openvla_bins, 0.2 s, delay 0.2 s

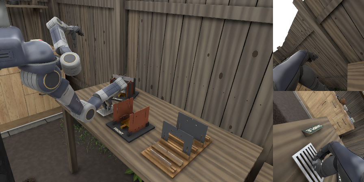R -197 112 1268, 3 83 56, -87 -25 42, 6, tips 15 34 124, 23 54 125, 6 56 125, -10 40 63, -21 40 57. L -396 -349 1277, 10 55 83, -26 82 -51, 96, tips 15 12 123, 21 -106 124, 4 -106 125, -13 -107 122, -28 -104 102. Base. Camera 695, 6 -90 -42

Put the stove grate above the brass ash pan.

128 127 128 128 128 128 0 128 128 128 128 128 128 128 128 128 128 128 127 128 128 127 128 128 128 128 128 128 255 128 128 128 128 128 128 128 128 128 128 128 128 128 128 128 128 128 128
